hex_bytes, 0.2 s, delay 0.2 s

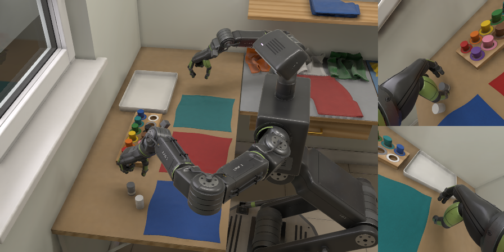R 40 1017 1659, -1 100 0, -95 -1 32, 43, tips 15 18 124, 24 76 125, 7 76 125, -10 40 66, -22 39 59. L -199 1051 1079, -1 100 1, 94 1 -33, 46, tips 15 -16 124, 24 -77 125, 6 -77 125, -10 -40 66, -21 -39 60. Base. Camera 1141, -1 62 78, 100 1 0

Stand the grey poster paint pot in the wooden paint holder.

8057FD7FD8008008008BF8008008008008008008008008008008008008008008007BB80E8197E87EF7E6862800800800800800800800800800800800800800800800800800800
